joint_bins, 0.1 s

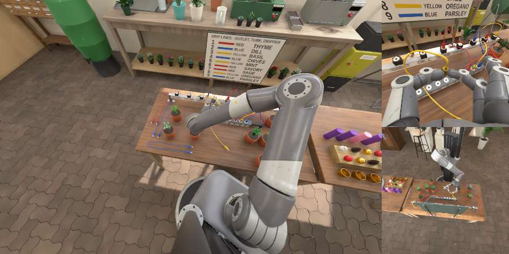R joints -9 59 58 126 93 -116 88, 516 342 186, 89 -6 -46, -4 -100 5, 5, tips 0 -15 156, 30 95 176, 0 13 164, -30 95 176. Torso joints 745. Base. Head 35 61. Camera -6 194 857, 40 28 -87, 57 -82 0

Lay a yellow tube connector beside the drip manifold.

133 133 124 128 117 130 127 0 128 128 128 128 128 128 128 128 128 128 128 128 128 128 128 128 128 128
